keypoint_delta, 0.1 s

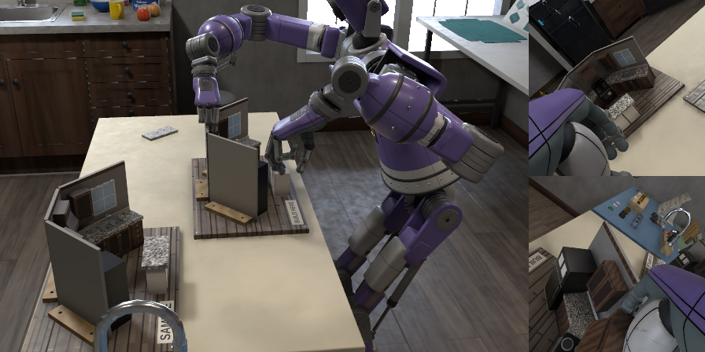R -133 630 1551, 1 100 -1, 13 -1 -99, 34, tips 15 13 124, 15 80 125, 6 45 63, -10 43 56. L 57 544 1140, 0 100 0, 100 0 -5, 21, tips 14 -29 124, 24 -65 125, 7 -65 126, -10 -40 66. Base. Camera 831, 0 44 90, 100 -1 0

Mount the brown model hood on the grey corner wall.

R499500500503500485499501515t500512499i501489499m500500500r500500500 L500500500504500500495500500t500500500i500500500m500500500r500500500 B500500500
